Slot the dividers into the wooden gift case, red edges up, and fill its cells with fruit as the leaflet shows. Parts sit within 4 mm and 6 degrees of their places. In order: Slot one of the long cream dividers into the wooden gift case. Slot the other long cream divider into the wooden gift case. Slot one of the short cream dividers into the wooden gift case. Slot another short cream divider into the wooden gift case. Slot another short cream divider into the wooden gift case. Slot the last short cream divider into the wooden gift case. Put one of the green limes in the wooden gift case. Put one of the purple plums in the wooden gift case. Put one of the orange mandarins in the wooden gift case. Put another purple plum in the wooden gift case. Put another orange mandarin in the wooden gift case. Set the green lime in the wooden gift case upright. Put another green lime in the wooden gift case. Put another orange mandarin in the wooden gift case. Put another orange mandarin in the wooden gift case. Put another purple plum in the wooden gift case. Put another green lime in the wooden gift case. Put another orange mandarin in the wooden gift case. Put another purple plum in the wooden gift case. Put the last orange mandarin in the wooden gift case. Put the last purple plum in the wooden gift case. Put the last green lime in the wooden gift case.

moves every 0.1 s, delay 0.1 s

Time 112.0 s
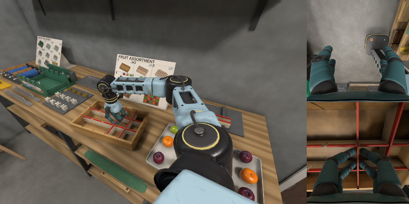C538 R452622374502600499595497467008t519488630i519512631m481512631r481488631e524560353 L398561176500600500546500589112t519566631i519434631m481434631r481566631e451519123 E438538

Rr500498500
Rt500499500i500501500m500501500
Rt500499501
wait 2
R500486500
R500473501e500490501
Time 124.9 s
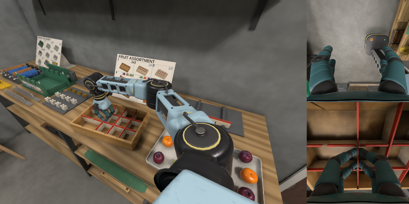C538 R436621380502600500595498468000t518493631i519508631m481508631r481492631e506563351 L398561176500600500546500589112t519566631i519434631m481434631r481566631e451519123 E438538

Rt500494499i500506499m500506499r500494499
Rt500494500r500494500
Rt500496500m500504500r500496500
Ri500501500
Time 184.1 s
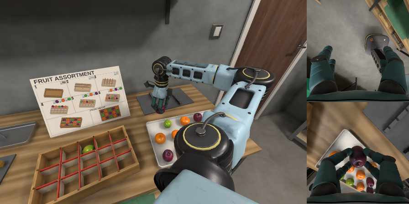C538 R503603378500600500544500590022t519481630i519519631m481522631r481479631e568545337 L397561176500600500546500589112t519566631i519434631m481434631r481566631e451519123 E438538

R429500474500483500500
R429500472500483500500
R430500469500483501500
R431500467500483501500
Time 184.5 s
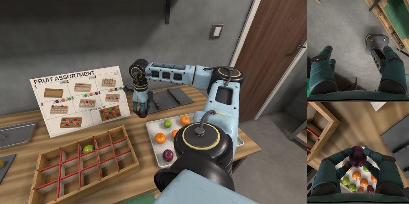C538 R481603370501600500527500596022t519481630i519519631m481522631r481479631e554550347 L397561176500600500546500589112t519566631i519434631m481434631r481566631e451519123 E438538

R433499465500482501500
R434499463500482501500
R435499462500483501500
R435500460500483501500e438511509
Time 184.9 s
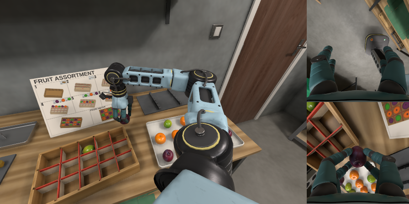C538 R458603358500600500506500600022t519481630i519519631m481522631r481479631e537555353 L397561176500600500546500589112t519566631i519434631m481434631r481566631e451519123 E438538

R436500459500483501500e435510504
R437499458500483501500e434509499
R437499458500483501500e433508494
R437499458500483501500e432505489
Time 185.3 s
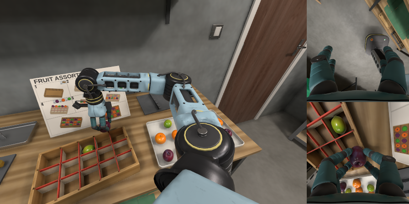C538 R438604345500600500488500599022t519481630i519519631m481522631r481479631e516558353 L398561176500600500546500589112t519566631i519434631m481434631r481566631e451519123 E438538

R437500458500482501500
R437500458500482501500
R437500458500483501500
R438500458501483501500
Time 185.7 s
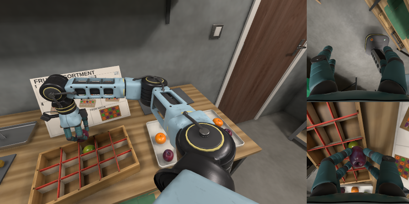C538 R421604334501600499472501596022t519481630i519519631m481522631r481479631e496559347 L398561176500600500546500589112t519566631i519434631m481434631r481566631e451519123 E438538

R441502461501484501500
R445505464501486501500
R455509472500490502500
R466511480
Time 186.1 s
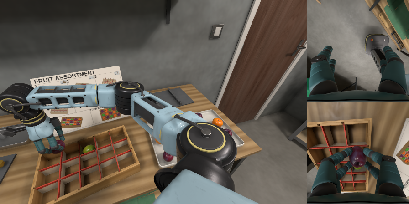C538 R404605322501600500457501590022t519481630i519519631m481522631r481479631e478558336 L398561176500600500546500589112t519566631i519434631m481434631r481566631e452519123 E438538

R479509489
hold
hold
hold
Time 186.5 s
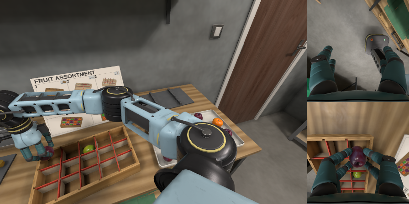C538 R398607319500600500455500590022t519481630i519519631m481522631r481479631e474558332 L398561176500600500546500589112t519566631i519434631m481434631r481566631e452519123 E438538

hold
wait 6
R503500501
hold
hold
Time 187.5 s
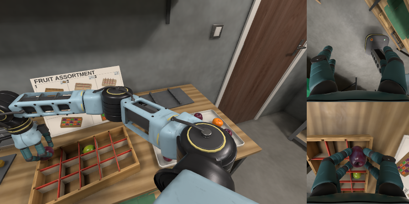C538 R398608320499600500455500590022t519481630i519519631m481522631r481479631e474559332 L398561176500600500546500589112t519566631i519434631m481434631r481566631e451519123 E438538

R502499501
hold
hold
R502507499501500499500
R502515498
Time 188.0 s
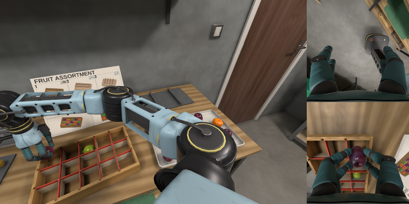C538 R398608320500600500456500590022t519481630i519519631m481522631r481479631e474559332 L398561176500600500546500589112t519566631i519434631m481434631r481566631e451519123 E438538

R502522498
R501523499
R501521500
R502517500t499504499i501492497m501490497r501510497
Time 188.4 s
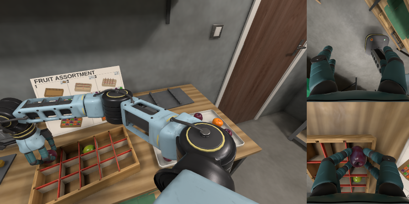C538 R398616319501600500456500590022t519481630i519519631m481522631r481479631e474561331 L398561176500600500546500589112t519566631i519434631m481434631r481566631e452519123 E438538

R502511500t500501499i500497499m500497499r500503499
Rt500499500i500501500m500501500r500499500
Rt500497500i500503500m500503500r500497500
hold
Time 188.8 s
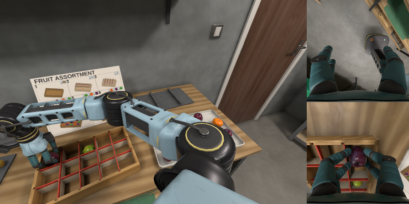C538 R398618319500600500456500590026t519479630i519521631m481524631r481477631e474563331 L398561176500600500546500589112t519566631i519434631m481434631r481566631e451519123 E438538

hold
Rt500499500i500502500m500499500
Rt500498500m500499500r500499500
Ri500502500
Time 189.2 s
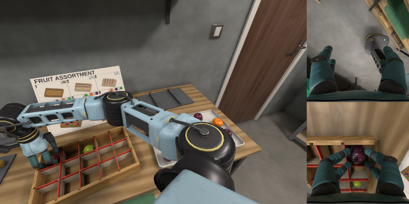C538 R398618319500600500455500590030t519477630i519523631m481524631r481476631e474563331 L398561176500600500546500589112t519566631i519434631m481434631r481566631e451519123 E438538

Rm500501500
Rm500501500
hold
hold
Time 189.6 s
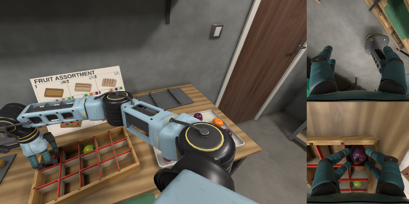C538 R398618319500600500456500590033t519476630i519525631m481525631r481475631e474563331 L398561176500600500546500589112t519566631i519434631m481434631r481566631e451519123 E438538

hold
hold
R501486500t500490500i500509500m500509500r500491500
R503473501500501500500
R510463504500502500500r500492500
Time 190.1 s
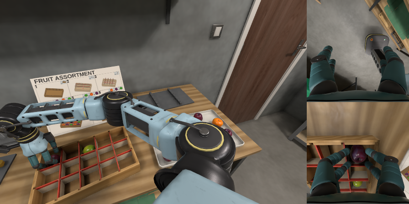C538 R399616319500600500455500590041t519471631i519528631m481528631r481472631e474562331 L398561176500600500546500589112t519566631i519434631m481434631r481566631e451519123 E438538

R520461508500505500500i500504500
R537470515499509500500
R553481522499514500500
R564491527499517500500t500500501
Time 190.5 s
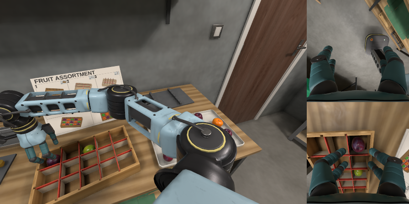C538 R405605322500600500461499592051t519466630i519533631m481534631r481466631e482559339 L398561176500600500546500589112t519566631i519434631m481434631r481566631e452519123 E438538

R570496528500518499500
R572498529500518499500
R573499529500518499500
R573499529499518499500
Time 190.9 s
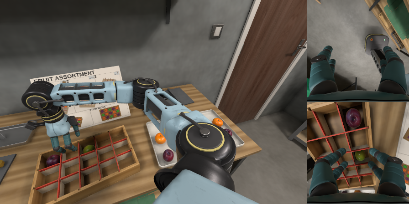C538 R425604331499600501479499598052t519466631i519534631m481534631r481466631e502559350 L398560176500600500546500589112t519566631i519434631m481434631r481566631e451519123 E438538

R574500529499519498500
R573500529499519498500
R573500528499519498500
R573499528499518499500
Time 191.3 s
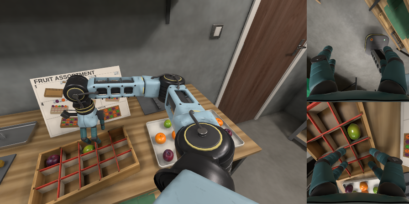C538 R447604340499600500498500600052t519466631i519534631m481534631r481466631e525557354 L398560176500600500546500589112t519566631i519434631m481434631r481566631e451519123 E438538

R573499528499518499500
R573499529500518499500
R572499529500519499500
R572499529500519499500
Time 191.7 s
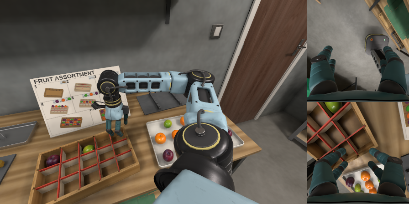C538 R469604349499600500517500598052t519466631i519534631m481534631r481466631e548552350 L397560176500600500546500589112t519566631i519434631m481434631r481566631e451519123 E438538

R572499529500519499500
R572499528500518499500e557482462
R572499528500518499500
R572499528500518499500
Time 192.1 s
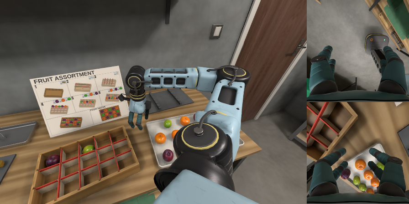C538 R493604359500600500539500592052t519466631i519534631m481534631r481466631e567545339 L397561176500600500546500589112t519566631i519434631m481434631r481566631e450519123 E438538

R572499528500518500500
R572499528500519500500
R572499528500519500500
R572499528500518499500e522494467
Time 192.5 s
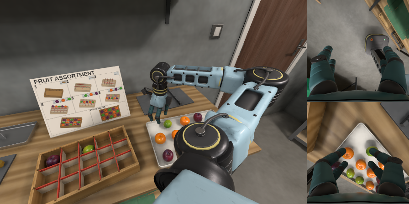C538 R512604367499600500554501584052t519466631i519534631m481534631r481466631e578541326 L397561176500600500546500589112t519566631i519434631m481434631r481566631e450519123 E438538

R571500528500518499500
R566506526500516499500
R560514523500513499500
R547519518500509499500
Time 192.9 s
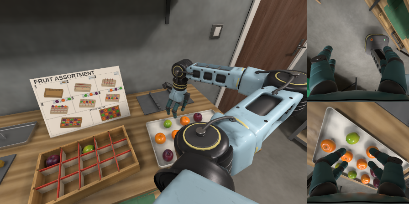C538 R533604376499600499569501573052t519466631i519534631m481534631r481466631e583540318 L397560176500600500546500589112t519566631i519434631m481434631r481566631e450519123 E438538

R534521513
R520516507501502499500
hold
R504504501
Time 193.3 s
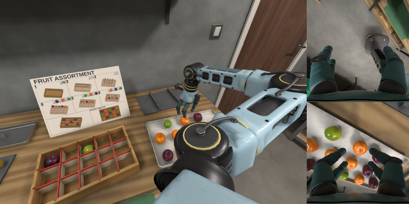C538 R544610380499600499573501568052t519466631i519534631m481534631r481466631e584540317 L397560176500600500546500589112t519566631i519434631m481434631r481566631e450519123 E438538

hold
R500500500
hold
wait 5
R499500499
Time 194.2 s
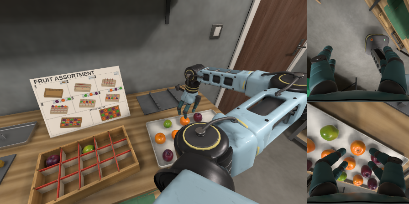C538 R544611381500600500573500568052t519466631i519534631m481534631r481466631e584540317 L397560176500600500546500589112t519566631i519434631m481434631r481566631e450519123 E438538

hold
hold
R499499499
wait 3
R501511500
